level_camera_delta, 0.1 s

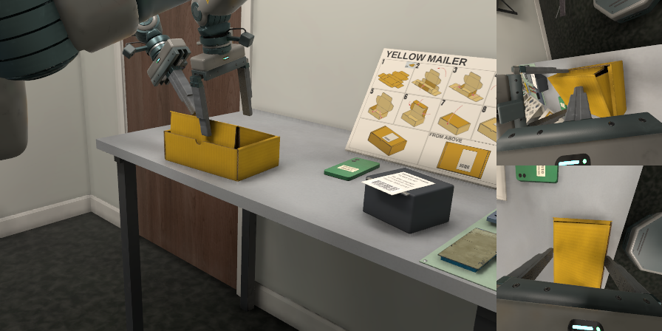R -43 287 1215, 14 98 14, -67 20 -71, 128. L -123 271 1259, 51 72 -47, -52 70 49, 0. Base. Camera 403, 1 31 95, 100 -2 0

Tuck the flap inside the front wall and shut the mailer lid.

R498484499500500501500 L499505498500500501501 B500500500
